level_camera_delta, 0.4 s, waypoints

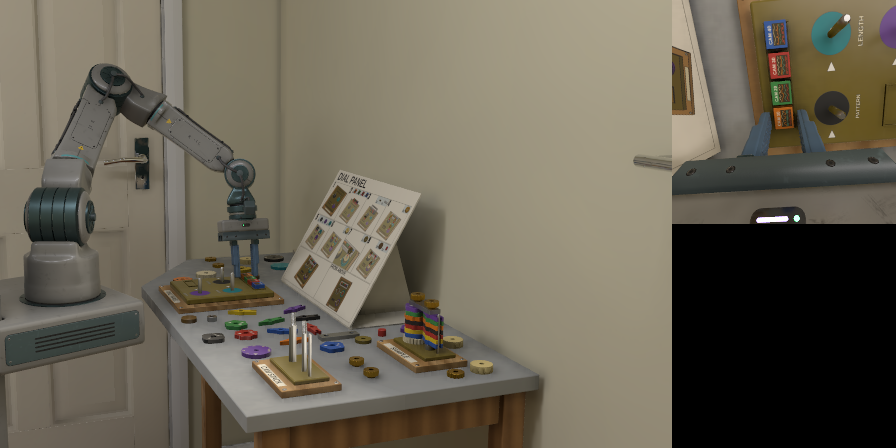R -200 470 1989, 8 98 -19, -92 0 -38, 31. Base. Camera 513, 0 18 98, 100 -1 0

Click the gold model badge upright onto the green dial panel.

R499490503500500500505 B500500500
